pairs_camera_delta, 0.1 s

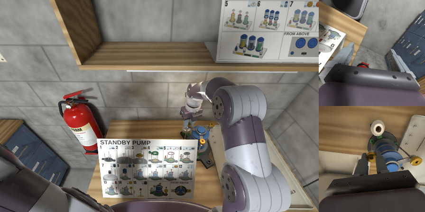R 152 96 737, 0 71 70, 95 -21 22, 24. L -383 344 495, 1 72 69, -96 20 -20, 94. Base. Camera 769, 0 -72 -69

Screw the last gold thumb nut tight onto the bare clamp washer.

R: position x=+1 y=-1 z=+2 rotation rx=+0.0 ry=-16.6 rz=-16.0 grip=+11 | L: position x=+0 y=+0 z=+0 rotation rx=+0.1 ry=+0.0 rz=+0.0 | base forward=+0 left=+0 turn_left=+0.0
